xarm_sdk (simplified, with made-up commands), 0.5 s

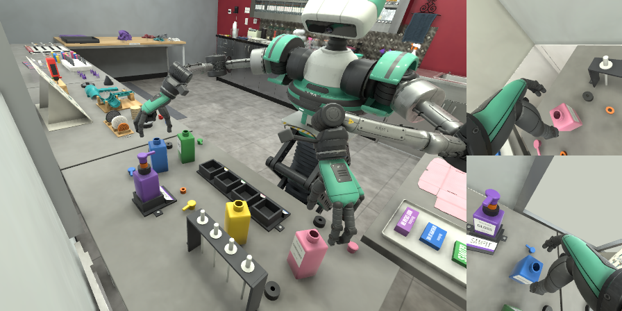R 575 -327 171, 0 0 -100, 95 -30 0, 82, tips 15 -1 124, 24 95 125, 6 95 125, -10 40 66, -21 39 60. L 500 291 190, 1 0 -100, -47 -88 0, 82, tips 15 1 125, 24 -95 125, 6 -95 125, -10 -40 66, -21 -39 60. Base. Camera 901 392 561, -61 -59 -53, -73 68 8
right.set_servo_cartesian([574.7, -327.0, 171.3, -179.9, 0.0, 72.3])
right.set_gripper_position(723)
right.move_thumb(15.0, -1.3, 124.4)
right.move_index(23.9, 95.5, 125.4)
right.move_middle(6.0, 95.2, 125.3)
right.move_ring(-9.6, 40.3, 66.1)
right.move_little(-21.3, 39.3, 60.1)
left.set_servo_cartesian([500.5, 290.8, 189.7, -179.8, -0.3, -28.2])
left.set_gripper_position(724)
left.move_thumb(14.9, 1.4, 124.6)
left.move_index(23.9, -95.5, 125.4)
left.move_middle(5.9, -95.2, 125.3)
left.move_ring(-10.1, -40.1, 66.2)
left.move_little(-20.9, -38.9, 59.7)
base.move(0.0, 0.0, 0.0)

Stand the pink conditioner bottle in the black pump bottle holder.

right.set_servo_cartesian([574.4, -326.9, 171.8, -179.8, -0.3, 72.0])
right.set_gripper_position(729)
right.move_thumb(15.1, -1.4, 124.4)
right.move_index(23.9, 95.7, 125.4)
right.move_middle(6.1, 95.4, 125.3)
right.move_ring(-9.7, 39.9, 65.5)
right.move_little(-21.0, 39.3, 60.4)
left.set_servo_cartesian([500.4, 291.5, 169.8, -179.9, -0.1, -27.5])
left.set_gripper_position(723)
left.move_thumb(15.1, 1.5, 124.4)
left.move_index(24.0, -95.7, 125.4)
left.move_middle(5.9, -95.4, 125.3)
left.move_ring(-10.2, -39.5, 66.1)
left.move_little(-20.5, -38.9, 59.8)
base.move(-0.1, 0.0, 0.0)
